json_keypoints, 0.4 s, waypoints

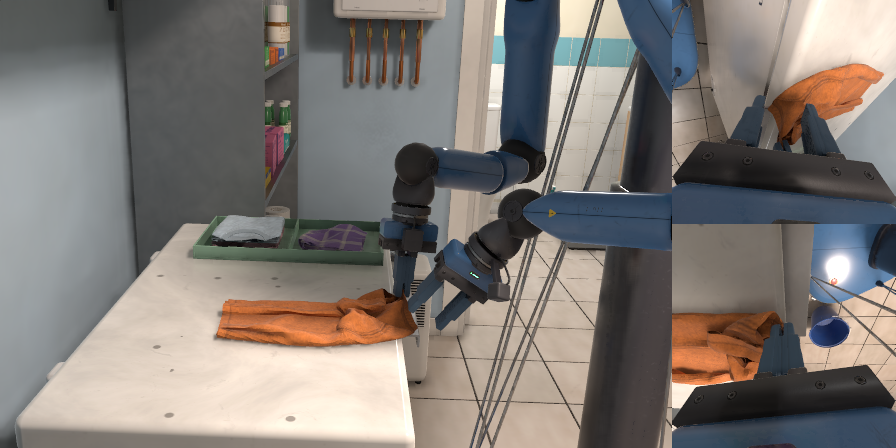R 307 16 45, 7 15 -99, -99 -13 -9, 3. L 270 126 52, 57 -17 -81, 82 11 56, 47. Base. Camera 394 1151 502, 3 -96 -29, -100 -4 2
{"right": {"points": [298.4, -1.4, 163.6, 318.4, 17.8, 46.3, 295.6, 14.7, 44.1]}, "left": {"points": [201.8, 146.3, 148.6, 297.2, 129.2, 70.4, 242.3, 122.0, 33.4]}, "base": [0.0, 0.0, 0.000]}

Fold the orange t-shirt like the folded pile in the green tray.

{"right": {"points": [298.4, -0.9, 163.5, 319.7, 18.5, 46.3, 294.3, 15.0, 43.9]}, "left": {"points": [185.2, 140.8, 116.5, 294.0, 119.8, 59.7, 247.8, 114.1, 12.2]}}
